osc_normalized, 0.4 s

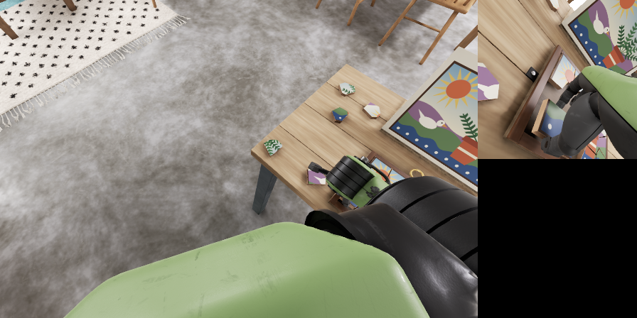R 194 -379 54, -33 -7 -94, 39 -92 -7, 31, tips 15 15 124, 15 78 125, 6 44 63, -10 42 56. Base. Head -17 64. Camera 109 -18 680, 42 -13 -90, -30 -95 0

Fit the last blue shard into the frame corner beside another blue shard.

[0.009, -0.072, -0.055, -0.019, 0.007, -0.001, 0.66, 0.000, 0.000, 0.000, 0.000, 0.000, 0.000, 0.000, 0.000, 0.000, 0.000, 0.000, 0.000, 0.000, 0.000, 0.000, 0.000, 0.000]
